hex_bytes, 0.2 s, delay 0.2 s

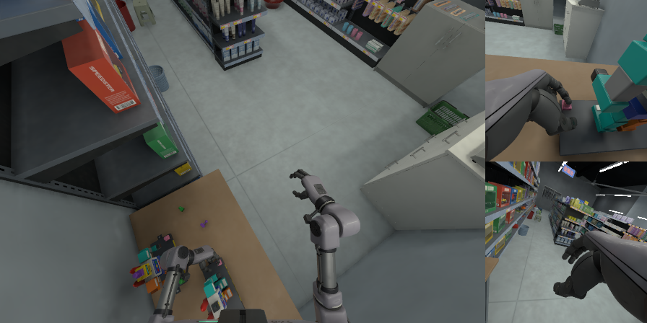R 215 650 184, -29 90 31, -7 -34 94, 50, tips 15 15 124, 23 79 125, 5 79 125, -11 40 66, -27 37 60. L -139 922 -143, 34 75 -57, -73 -17 -66, 16, tips 15 -22 124, 22 -62 123, 5 -43 74, -11 -40 66, -27 -37 59. Base. Head 0 66. Camera 980, 0 91 41, 100 0 0

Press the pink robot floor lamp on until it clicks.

8008008008008008007B080080080080080080080080080080080080080080080084480879481680F81FB598008008008027DA800800800800800800800800800800800800800800800
